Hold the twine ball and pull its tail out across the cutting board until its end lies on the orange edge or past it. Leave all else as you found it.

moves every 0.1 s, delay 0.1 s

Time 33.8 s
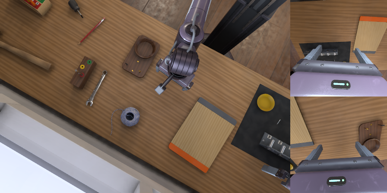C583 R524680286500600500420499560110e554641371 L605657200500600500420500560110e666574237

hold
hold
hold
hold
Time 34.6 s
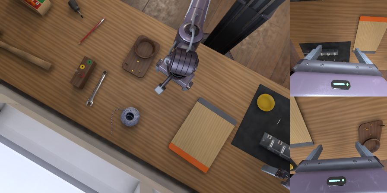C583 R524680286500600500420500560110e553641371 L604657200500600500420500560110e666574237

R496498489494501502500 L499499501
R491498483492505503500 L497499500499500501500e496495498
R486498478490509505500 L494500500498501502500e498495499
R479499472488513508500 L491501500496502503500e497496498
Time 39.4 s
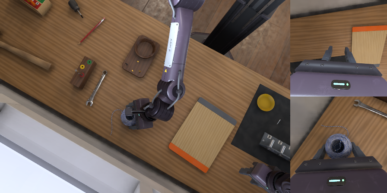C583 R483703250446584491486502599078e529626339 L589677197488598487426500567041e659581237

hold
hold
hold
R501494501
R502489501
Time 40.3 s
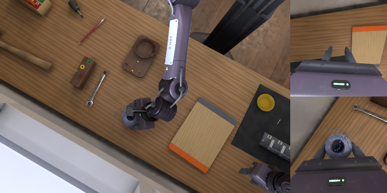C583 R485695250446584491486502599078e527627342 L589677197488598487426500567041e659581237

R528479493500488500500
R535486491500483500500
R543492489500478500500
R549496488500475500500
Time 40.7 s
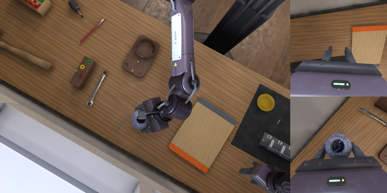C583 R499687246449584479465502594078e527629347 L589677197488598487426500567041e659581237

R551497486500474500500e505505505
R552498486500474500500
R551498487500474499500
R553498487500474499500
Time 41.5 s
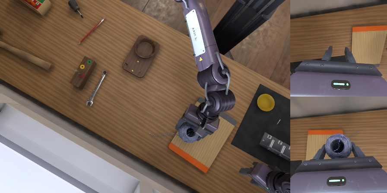C583 R545686233479584450408501540078e534633349 L589677197488598487426500567041e659581237

R539504512499480499500 L494502509500500499500e491499498
R534507521500483500500 L492503511
R530508527500485500500e496504516 L489502512
R528509531500486500500 L489503514501500499500
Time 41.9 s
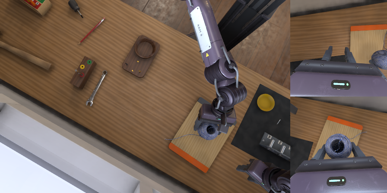C583 R562688239494584446401501512078e534635356 L586678201489599487426500567041e656581236

R528510533500487499500 L489504514
R528510532500487499500 L488504513
R528510532500487500500 L488504513
R527510531500487500500 L488504515501500499500
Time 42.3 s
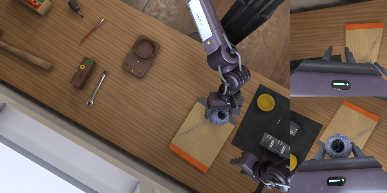C583 R574693253506584446400502492078e532637365 L581681206490599488426500567041e652583236

R523510528500489500500 L487505517
R519511523500491500500 L483506519501500499500
R513511517500494500500 L480508522
R508511511500497500500 L478508524501500499500
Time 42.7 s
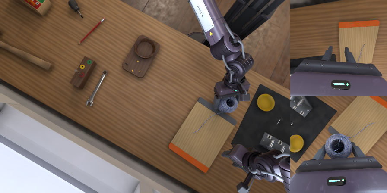C583 R584698264514584448403501476078e531637370 L574683213491599490426500567041e646586236

R505510507 L480508524
R503508504 L482507522501499499500e479506503
R502506503 L486505517e482503502
R501504503 L491502511
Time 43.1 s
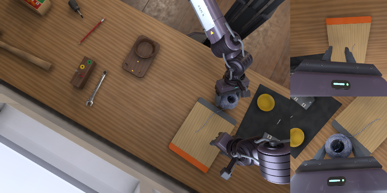C583 R586702266515584448403501474078e531637370 L566687223493599492425500567041e637589238

hold
L499500502
hold
hold
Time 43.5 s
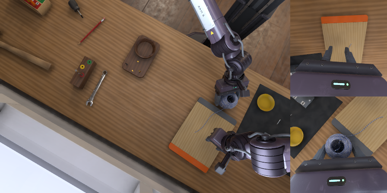C583 R586703266515584448403501475078e531637370 L564688225493599492425500567041e636589238

L498502505500502500485
L496506509500503500500
L492512514500504499500
L488517519500506499500
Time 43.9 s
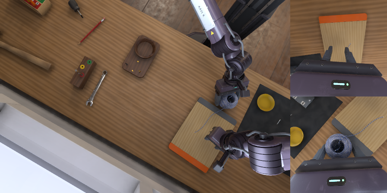C583 R586703266515584448403501475078e531637370 L563690227493599492427500569041e634591239

L487520521500507500500
L489521519500506501500
R500499501 L492520515500504500500
L495516509500503500500
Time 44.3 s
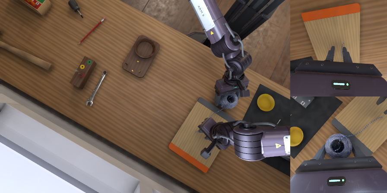C583 R586703266515584448403501475078e531637370 L557700235492599493434500575026e628596242

L498511504
L500507502
hold
hold
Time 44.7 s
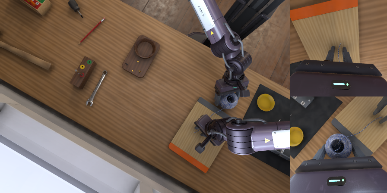C583 R586703266515584448403501475078e531637370 L556704236492599493436500577026e627598243

L501499501
hold
hold
L500499501
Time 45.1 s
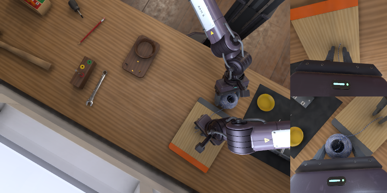C583 R586703266515584448403501475078e531637370 L557705236492599493436500577026e627598243

L500500501
L500502501
L500503502
L501504502
L501504501
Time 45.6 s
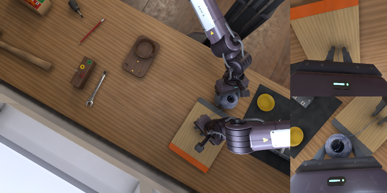C583 R586703266515584448403501475078e531637370 L556706236492599493436500577026e626599244

L500499501
L501499501
hold
hold
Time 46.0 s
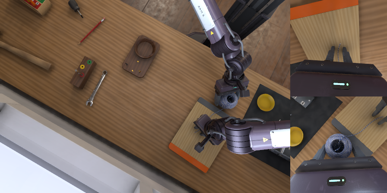C583 R586703266515584448403501475078e531637370 L556706236492599494436500577026e626599244

hold
hold
L500499501500500500474
hold
L500499501
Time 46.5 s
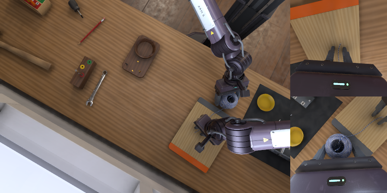C583 R586703266515584448403501475078e531637370 L557706236492599494436500577026e626599244

hold
hold
hold
hold
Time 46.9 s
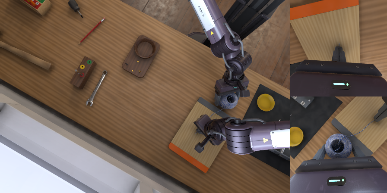C583 R586703266515584448403501475078e531637370 L556706236492599494436500577000e626599244

hold
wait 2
L500498500
L499496498
L498494495
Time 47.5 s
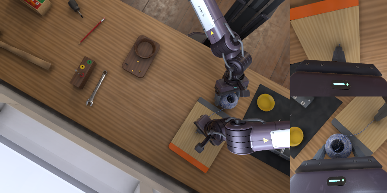C583 R586703266515584448403501475078e531637370 L556705235492599494436500576000e626599243

L496493492499499501500
L493493486497498502500
L491494479496497503500
L488495475496496505500
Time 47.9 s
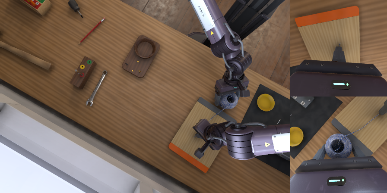C583 R586703266515584448403501475078e531637370 L553703229490599490434501575000e625597243

L487496472495495506500
L487498471494494505500
L487498470493494505500
L487498470493494506500e489499503
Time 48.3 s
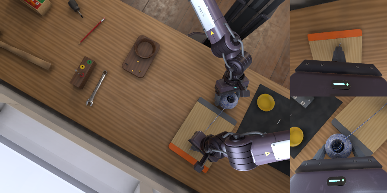C583 R586703266515584448403501475078e531637370 L548702217484597482428501569000e624598244

L487498470493494506500
L487497471494495506500
L488498474494495505500
L490500477495496504500
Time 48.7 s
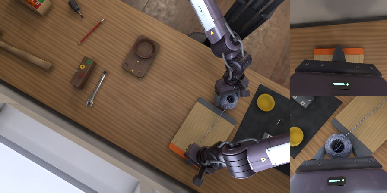C583 R586703266515584448403501475078e531637370 L542702202477593470422501562000e618598246

L492503482496497503500
L495504488497498502500
L497505494
L499503497499500501500
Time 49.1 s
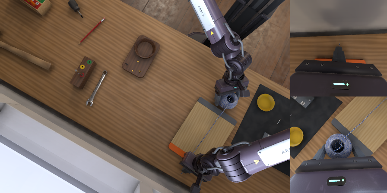C583 R586703266515584448403501475078e531637370 L539704195475591466420501560000e613601250

L500501500
hold
L501499502
hold
hold
